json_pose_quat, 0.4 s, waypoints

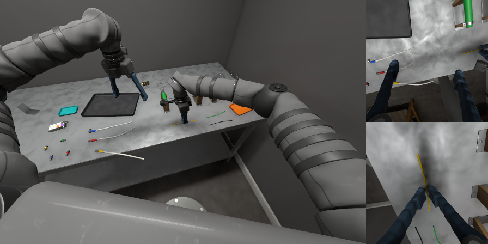R 545 76 22, 4 -10 -99, 91 41 -1, 7. L 494 320 209, 0 0 -100, 0 -100 0, 124. Camera 95 12 571, 62 10 -78, 16 -99 0
{"right": {"position": [0.545, 0.076, 0.022], "rotation": [0.043, 0.541, 0.839, -0.031], "gripper": 0.007}, "left": {"position": [0.494, 0.320, 0.209], "rotation": [0.000, -1.000, 0.000, 0.000], "gripper": 0.124}}

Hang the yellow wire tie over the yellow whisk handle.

{"right": {"position": [0.544, 0.076, 0.009], "rotation": [0.043, 0.542, 0.839, -0.029], "gripper": 0.001}, "left": {"position": [0.493, 0.320, 0.209]}}
